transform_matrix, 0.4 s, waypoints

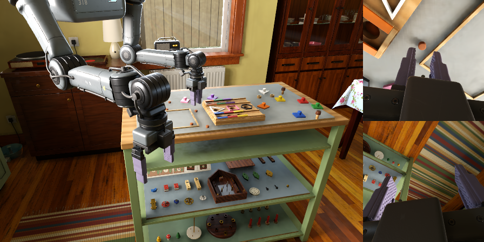R 596 -277 146, 0 0 -100, 0 -100 0, 94. L 337 302 68, 0 0 -100, -22 -98 0, 26. Base. Camera 962 -650 542, -54 71 -45, 80 60 -1
right matrix: 1.000 0.000 0.000 0.596 0.000 -1.000 0.000 -0.277 0.000 0.000 -1.000 0.146; gripper: 0.094
left matrix: 0.975 -0.221 -0.002 0.337 -0.221 -0.975 -0.001 0.302 -0.002 0.002 -1.000 0.068; gripper: 0.026
base: 0.000 0.000 0.000

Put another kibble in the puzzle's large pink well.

left matrix: 0.975 -0.221 -0.003 0.337 -0.221 -0.975 -0.002 0.305 -0.002 0.002 -1.000 0.031
